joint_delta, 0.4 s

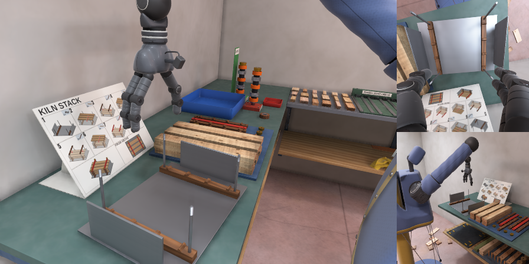R joints 129 5 -108 97 -71 37 92, 675 160 1140, 0 0 -100, -1 100 0, 140, tips 0 -82 177, 15 81 179, -15 81 179. Torso joints 623. Base. Camera 193 617 1372, 55 -74 -39, -79 -61 5

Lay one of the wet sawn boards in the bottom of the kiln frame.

R493541488532502482468474t500510499i500482499m500482499 B500500500
